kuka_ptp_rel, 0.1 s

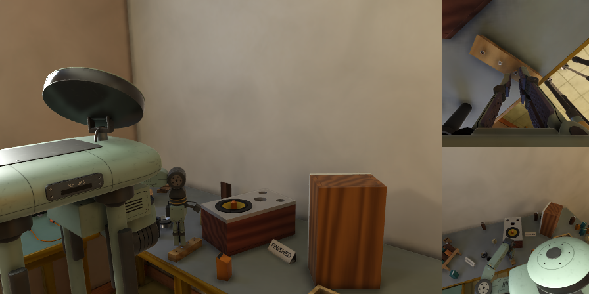R joints -97 106 79 139 71 85 6, 506 129 62, 0 0 -100, -75 -66 0, 16. Torso joints 603. Base. Camera -332 -899 701, 71 67 -21, 69 -73 -3

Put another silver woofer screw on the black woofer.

PTP_REL {A1 0.17, A2 -0.17, A3 0.61, A4 0.10, A5 0.57, A6 -0.29, A7 -0.16}
